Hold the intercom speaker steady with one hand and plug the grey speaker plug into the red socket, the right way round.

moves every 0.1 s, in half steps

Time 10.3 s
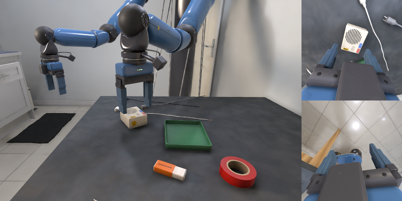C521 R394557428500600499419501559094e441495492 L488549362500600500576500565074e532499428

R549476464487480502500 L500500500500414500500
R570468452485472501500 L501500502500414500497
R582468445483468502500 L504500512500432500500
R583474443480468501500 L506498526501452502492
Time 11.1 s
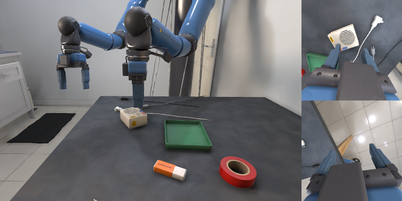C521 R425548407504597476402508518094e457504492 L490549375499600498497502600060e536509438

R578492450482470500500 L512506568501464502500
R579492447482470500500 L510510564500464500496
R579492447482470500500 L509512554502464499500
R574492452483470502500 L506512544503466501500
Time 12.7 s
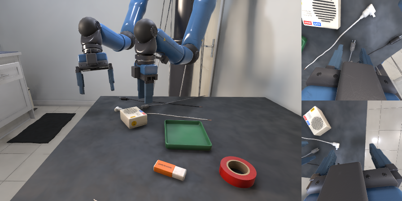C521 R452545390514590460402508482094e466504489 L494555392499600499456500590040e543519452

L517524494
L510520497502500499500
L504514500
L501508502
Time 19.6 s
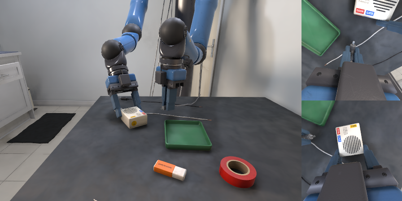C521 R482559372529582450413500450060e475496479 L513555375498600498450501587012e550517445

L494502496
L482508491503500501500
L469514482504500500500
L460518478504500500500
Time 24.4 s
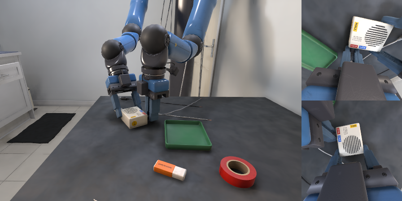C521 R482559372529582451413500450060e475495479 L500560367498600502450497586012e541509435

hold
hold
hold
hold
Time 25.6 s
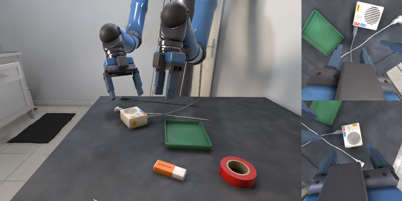C521 R480544380528582450413500450091e474503487 L510542373488598484449508585050e549517445

R503440523500498500508 L515474508489500505500
R504458516
R502478508
R501492502
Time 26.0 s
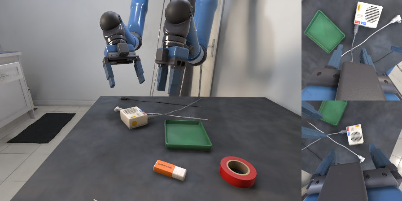C521 R480536383529582451414500450094e475506489 L511540373487597481449509585050e551519448

hold
hold
hold
hold
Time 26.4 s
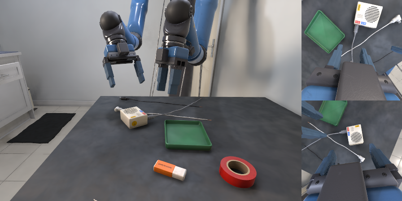C521 R480536383529582451414500450094e475505489 L511540373487597482449509585050e551519448

hold
hold
hold
hold
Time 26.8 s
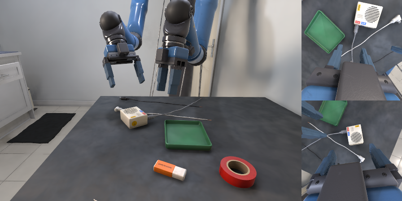C521 R480536383529582451414500449094e475505489 L511540373487597482449509585050e551519448

hold
hold
hold
hold
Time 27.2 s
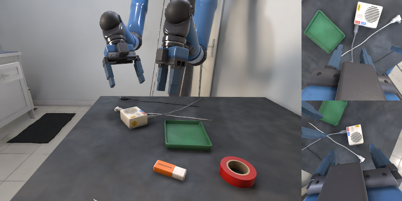C521 R480536383529582451414500449094e475505489 L511540373487597482449509585050e551519448

done
